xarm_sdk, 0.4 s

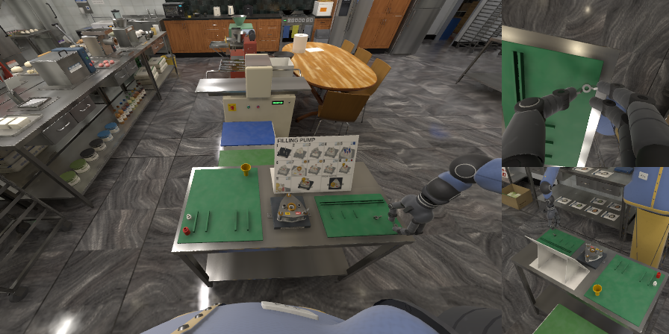R 468 -662 58, 1 0 -100, -99 -14 -1, 27, tips 0 -26 176, 15 29 179, -15 18 176. Base. Camera 133 -13 808, 68 -2 -73, -3 -100 -1
arm.set_servo_cartesian([468.3, -661.8, 57.6, -179.6, 0.0, -81.9])
arm.set_gripper_position(148)
arm.move_thumb(0.0, -25.5, 175.7)
arm.move_index(15.2, 28.6, 178.5)
arm.move_middle(-15.2, 18.4, 175.9)
base.move(0.0, 0.0, 0.0)

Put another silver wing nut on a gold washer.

arm.set_servo_cartesian([469.2, -660.6, 62.0, -179.8, 0.0, -81.9])
arm.set_gripper_position(67)
arm.move_thumb(0.0, -16.3, 172.9)
arm.move_index(15.2, 14.3, 174.3)
arm.move_middle(-15.2, 18.0, 175.7)
